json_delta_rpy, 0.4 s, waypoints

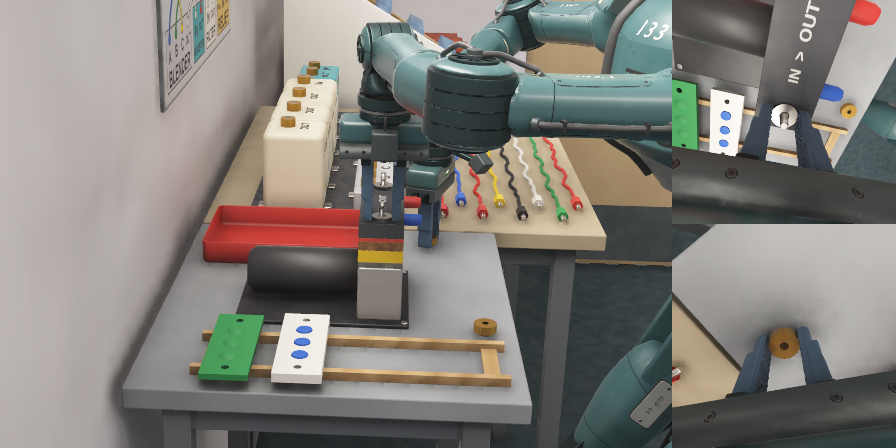R 354 -257 16, 0 0 -100, 31 95 0, 29. L 428 22 154, 0 0 -100, -100 0 0, 25. Base. Camera 432 1359 626, 4 -94 -35, -100 -5 1

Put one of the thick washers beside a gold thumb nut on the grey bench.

{"right": {"position": {"x": 0.0, "y": 0.0, "z": -3.0}, "rotation": {"roll": 0.0, "pitch": -0.1, "yaw": 0.0}, "grip": 0.38}, "left": {"position": {"x": -0.8, "y": -0.9, "z": 32.5}, "rotation": {"roll": 0.0, "pitch": 0.1, "yaw": 0.0}, "grip": 0.00}, "base": {"forward": -0.2, "left": 0.1, "turn_left": 0.0}}
